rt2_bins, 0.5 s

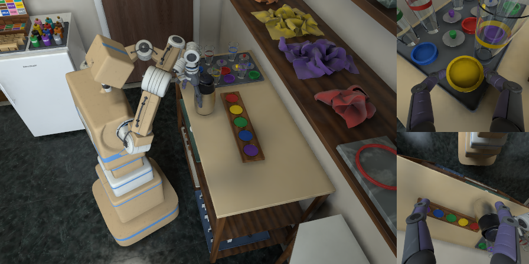R 367 -181 307, 0 0 -100, 0 100 0, 126, tips 0 -74 146, 0 74 147. L 660 156 49, 72 22 -66, 28 -96 -1, 67, tips 0 46 146, 0 -37 147. Base. Camera -140 -1003 1205, 35 53 -77, 84 -54 2

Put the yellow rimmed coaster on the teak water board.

0 128 128 128 128 128 128 0 128 128 128 128 128 128 111 147 214 128 128 94 149 128 128 128 128 128 128 128 128 128
